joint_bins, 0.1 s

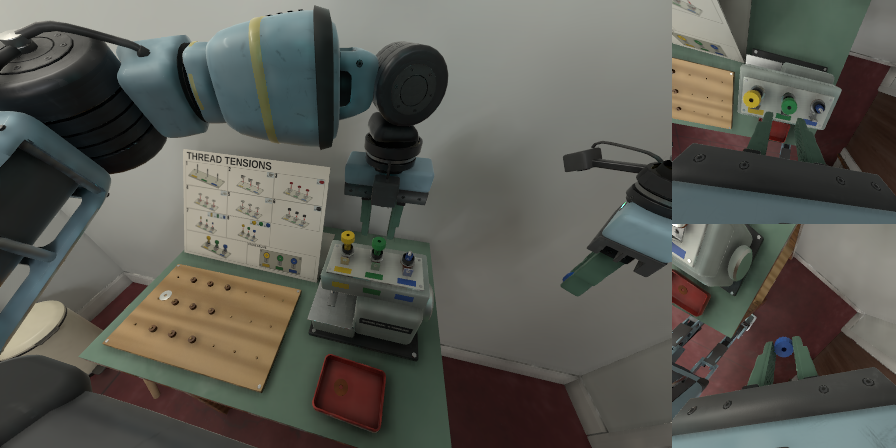R joints 126 54 -75 113 103 -107 -167, 450 -260 251, 0 0 -100, 75 -66 0, 25. L joints 141 13 -96 88 112 -90 73, 488 13 251, 0 0 -100, 0 -100 0, 31. Torso joints 386. Base. Head 13 41. Camera 203 19 505, 73 17 -66, 23 -97 0

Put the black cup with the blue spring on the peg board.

128 128 128 128 128 128 128 43 126 116 129 114 127 127 127 72 128 128 128 128 128 128
